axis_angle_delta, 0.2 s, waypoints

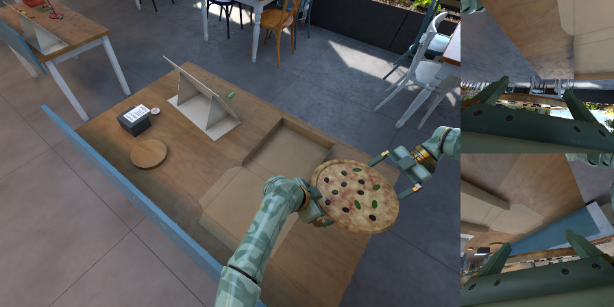R 523 -108 277, -2 70 -71, -100 -2 1, 110. L 522 109 281, 1 -70 -72, 100 0 1, 110. Base. Camera 321 446 924, 57 -19 -80, -31 -95 0

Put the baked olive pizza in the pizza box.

right position: -0.1 0.2 0.1; rotation: -0.15 -0.23 0.96 0.2
left position: 0.0 -0.1 0.0; rotation: 0.06 -0.07 1.00 0.3; gripper: 11.0
base: 0.1 -0.3 0.2
